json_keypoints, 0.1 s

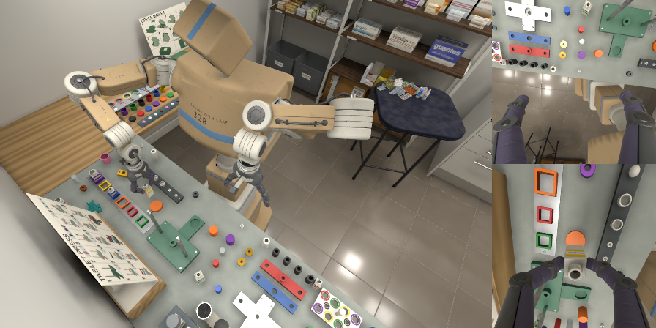R 356 -200 154, 6 5 -100, -100 6 -5, 25, tips 0 -20 146, 0 22 146. L 288 245 395, 0 0 -100, 0 -100 0, 126, tips 0 75 146, 0 -74 147. Base. Camera 653 414 1081, -54 -26 -80, -48 87 4
{"right": {"points": [348.8, -205.7, 273.6, 378.0, -201.5, 155.1, 333.2, -198.9, 152.7], "thumb": [0.0, -19.7, 145.7], "index": [0.0, 21.8, 146.1]}, "left": {"points": [288.3, 244.6, 514.6, 288.0, 171.5, 394.6, 288.0, 317.6, 394.6], "thumb": [0.0, 74.6, 146.0], "index": [0.0, -74.0, 146.6]}, "base": [0.0, 0.0, 0.000]}

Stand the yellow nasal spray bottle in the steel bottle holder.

{"right": {"points": [353.9, -270.9, 276.3, 379.5, -265.4, 158.2, 349.8, -262.3, 155.8], "thumb": [0.0, -11.0, 142.4], "index": [0.0, 7.7, 141.5]}, "left": {"points": [288.1, 243.6, 514.9, 287.8, 170.6, 394.9, 287.9, 316.7, 394.9]}, "base": [0.0, -0.1, -0.001]}
